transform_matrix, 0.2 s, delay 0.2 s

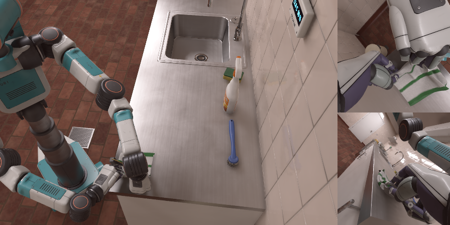R 551 143 37, -7 61 -79, -47 68 56, 0, tips 16 43 119, 24 57 122, 6 56 122, -8 28 65, -17 30 56. L 611 201 36, -50 50 -71, -50 50 71, 0, tips 16 -42 120, 24 -56 122, 6 -57 122, -8 -28 65, -17 -31 56. Camera 1073 -16 1052, -49 39 -78, 62 78 0
right matrix: -0.880 -0.471 -0.069 0.551 -0.411 0.679 0.608 0.143 -0.239 0.563 -0.791 0.037; gripper: 0.000; thumb: 0.016 0.043 0.119; index: 0.024 0.057 0.122; middle: 0.006 0.056 0.122; ring: -0.008 0.028 0.065; little: -0.017 0.030 0.056
left matrix: -0.709 -0.497 -0.500 0.611 -0.705 0.502 0.502 0.201 0.002 0.708 -0.706 0.036; gripper: 0.000; thumb: 0.016 -0.042 0.120; index: 0.024 -0.056 0.122; middle: 0.006 -0.057 0.122; ring: -0.008 -0.028 0.065; little: -0.017 -0.031 0.056

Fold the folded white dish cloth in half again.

right matrix: -0.881 -0.468 -0.068 0.554 -0.408 0.680 0.608 0.141 -0.238 0.564 -0.791 0.036; thumb: 0.017 0.051 0.116; index: 0.023 0.052 0.120; middle: 0.006 0.052 0.120; ring: -0.008 0.029 0.064; little: -0.016 0.030 0.057
left matrix: -0.711 -0.495 -0.499 0.614 -0.703 0.503 0.503 0.199 0.002 0.708 -0.706 0.036; thumb: 0.016 -0.053 0.116; index: 0.023 -0.050 0.120; middle: 0.006 -0.052 0.119; ring: -0.008 -0.028 0.064; little: -0.016 -0.031 0.058
